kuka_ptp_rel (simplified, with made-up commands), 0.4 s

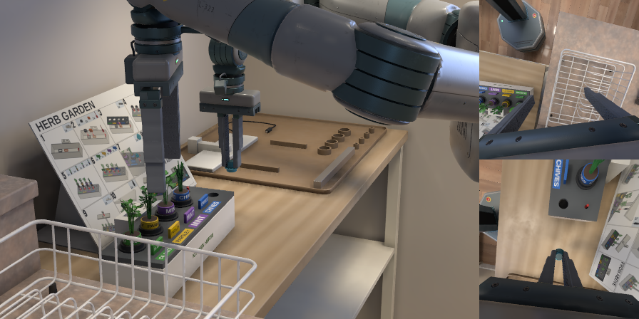R joints 102 42 -110 108 -85 77 -9, 584 -225 118, 0 -1 -100, 96 -29 0, 17. L joints 113 53 -95 87 103 -104 35, 624 399 331, 0 0 -100, 0 100 0, 128. Torso joints 720. Base. Camera 440 1409 697, 7 -94 -33, -100 -7 -2

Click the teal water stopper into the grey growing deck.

R: PTP_REL {A1 -1.59, A2 -12.14, A3 2.15, A4 -8.32, A5 1.70, A6 0.40, A7 3.35}
R: GRIP(9.9)
L: PTP_REL {A1 0.03, A2 0.02, A3 0.01, A4 0.11, A5 0.01, A6 -0.01, A7 0.09}
